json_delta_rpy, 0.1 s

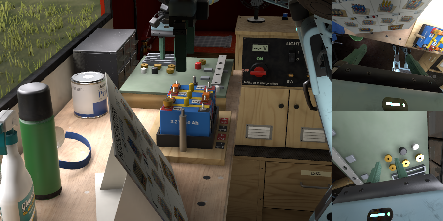R 529 -368 124, 0 1 -100, 99 -17 -1, 38. L 376 339 345, 0 0 -100, 0 -100 0, 110. Base. Camera 228 1389 669, 16 -91 -39, -99 -17 -2

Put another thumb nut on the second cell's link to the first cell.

{"right": {"position": {"x": 0.1, "y": -1.0, "z": -4.0}}}
